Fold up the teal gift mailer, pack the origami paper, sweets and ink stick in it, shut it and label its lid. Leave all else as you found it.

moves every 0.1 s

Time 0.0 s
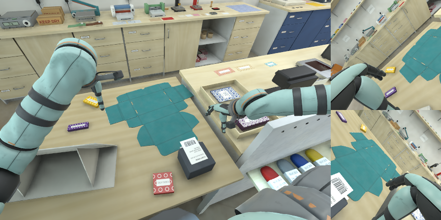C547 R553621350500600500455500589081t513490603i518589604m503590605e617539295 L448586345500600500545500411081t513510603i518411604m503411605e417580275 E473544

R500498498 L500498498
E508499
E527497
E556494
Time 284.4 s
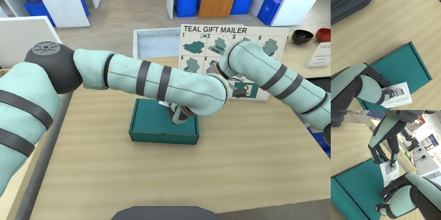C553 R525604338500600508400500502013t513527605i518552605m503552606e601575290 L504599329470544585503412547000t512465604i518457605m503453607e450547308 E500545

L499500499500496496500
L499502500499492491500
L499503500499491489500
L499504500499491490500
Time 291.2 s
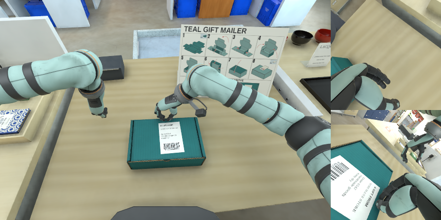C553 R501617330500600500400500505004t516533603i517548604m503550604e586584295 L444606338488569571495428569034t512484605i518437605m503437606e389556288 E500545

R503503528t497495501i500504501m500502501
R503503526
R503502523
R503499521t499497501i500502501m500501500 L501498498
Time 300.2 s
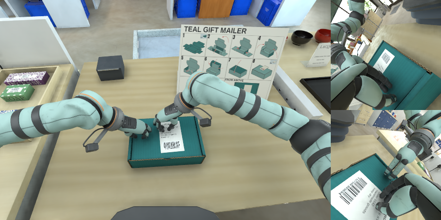C553 R501617319500600500400500493009t513530604i517551605m503551605e588585294 L479617311499599517400501493013t512474605i518449605m503448606e387575280 E500545

R500502514 Li501491502
R501502506t498496501
Rm501502501
hold
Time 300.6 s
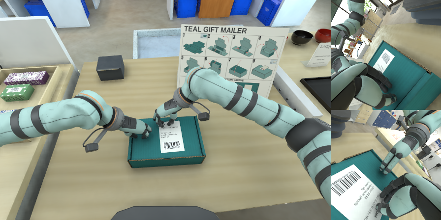C553 R500616323500600500400500493011t513529604i518552605m504551605e587585294 L479617311499599517400501493012t513473604i518448605m503448606e387575280 E500545

Rt498496501
Rt498495501i501501501m500503501 Li501491502
R501500501 L500504500
R502489500t498494502 L500496500i501490502
R505477499t499492501i500504500m499505501 L499486500t500503500i501488501m500497500
R519471496503500500500t501497500m500503500 L493477499501500501500i500495500
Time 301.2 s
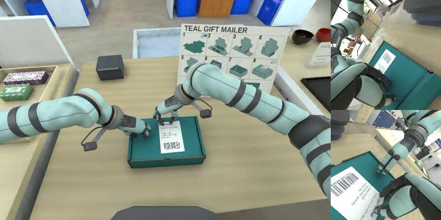C554 R501611322500600500400500493019t511523605i518554606m504555606e588582294 L478614310499599517400500493017t512474605i519440607m503448606e387572279 E500545

R536474493506500500500t501501499i499501499m500500499 L485474497502500501500i499504499
R546479490507500501500t501498499i499505500m500504499 L478476495503500500500t500505500i499503499m500495500
R551485490507500501500t501500500i500502500m500501500 L473478496503500500500t500503500i499504499m500497500
R552487491507500500500t501493500i500507500m500507500e541492468 L469481498502501501500t500508500i500496499m500493500
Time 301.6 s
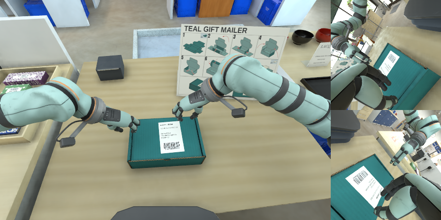C553 R520602320499599511400499494024t512521605i518558605m504558605e606576286 L469604310499598521400500493023t512478604i518442606m503443606e379562273 E500545

R552488492507500500500t501498500i500502500m500502500e538491465 L467484499502501501500t500502500i500499500m500498500
R550488492507499500500t500493500i500507500m500507500e536488463 L468486499502500500500t500507500i500494500m500494500
R548489492507500499500t500499500i500501500m500501500e532486462 L471487498502500500500t500502500i500499500m500499500
R539491493505500499500t500493500i500506500m500506500 L477489498502500501500t500507500i500493500m500493500
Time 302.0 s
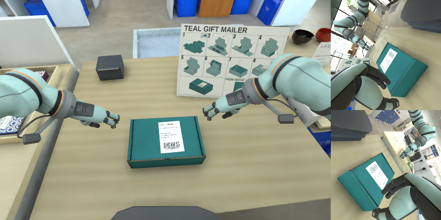C553 R542597317498597523400500494034t513516605i518563605m504563605e622571269 L455597309499597524400500494033t512483605i518438606m503438606e371551260 E500545

R529493495504500500500t500493500i500507500m500507500 L483492498502500501500t500508500i500492500m500492500
R516496498 L490496499
hold
hold
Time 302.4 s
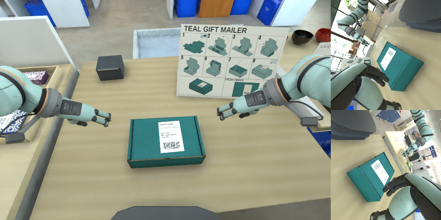C553 R550595316498597526400499493047t512510605i518569605m504570605e627568262 L450595309498597526400499494048t512491605i518430606m503430606e369547256 E500545

R500499499
hold
hold
L500498498
